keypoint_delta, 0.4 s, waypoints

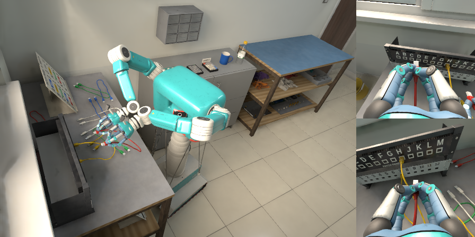R -274 986 969, -76 46 -46, 5 74 67, 5, tips 0 -3 120, 6 0 123, 0 16 122, -15 0 122. L -194 893 809, -74 34 -58, -61 -70 37, 3, tips 0 1 120, 6 0 123, 0 -15 122, -16 0 122. Base. Camera 1164, 10 66 75, 99 -14 0

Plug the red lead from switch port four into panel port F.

R493507504495495504487482503t500521482i466500467m500466473r534500473 L481634459503554541500547546t500487490i472500478m501525483r526499483 B500500500
